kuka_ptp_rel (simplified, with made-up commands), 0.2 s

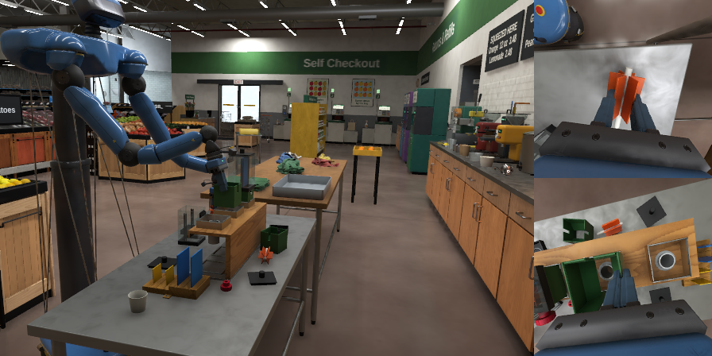R joints -19 32 80 -6 -95 -162, 651 -41 301, 31 0 -95, 0 -100 0, 4. L joints 52 23 49 0 -73 -65, 366 585 42, -1 0 -100, 22 98 0, 30. Torso joints 773. Base. Camera 1231 -1535 634, -26 95 -18, 96 26 3

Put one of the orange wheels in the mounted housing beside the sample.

R: PTP_REL {A1 0.04, A2 -0.02, A3 -0.45, A4 0.58, A5 0.66, A6 0.00}
R: GRIP(0.0)
L: GRIP(0.0)
